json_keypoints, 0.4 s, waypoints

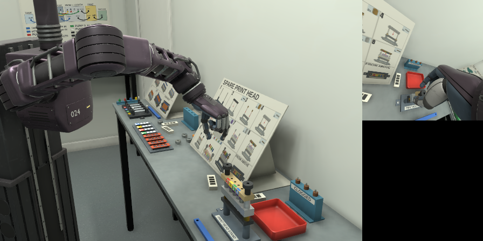R 516 29 215, 0 0 -100, 100 4 0, 13, tips 13 21 105, 13 57 105, 5 36 62, -8 34 55, -18 33 50. Base. Camera 730 -813 559, -33 89 -33, 94 34 -3
{"arm": {"points": [515.5, 28.4, 335.0, 499.4, 28.0, 215.0, 532.2, 29.3, 215.1], "thumb": [12.7, 21.2, 104.8], "index": [12.7, 57.1, 105.4], "middle": [5.2, 36.4, 62.3], "ring": [-7.9, 33.9, 55.4], "little": [-17.7, 33.0, 50.1]}, "base": [0.0, 0.0, 0.000]}

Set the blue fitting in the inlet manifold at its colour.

{"arm": {"points": [514.7, 28.6, 335.5, 498.7, 28.2, 215.5, 531.5, 29.4, 215.6], "thumb": [12.7, 21.3, 104.8], "index": [12.5, 57.4, 105.4], "middle": [5.1, 36.4, 61.7], "little": [-18.1, 33.0, 49.6]}, "base": [-26.2, 78.8, 0.180]}
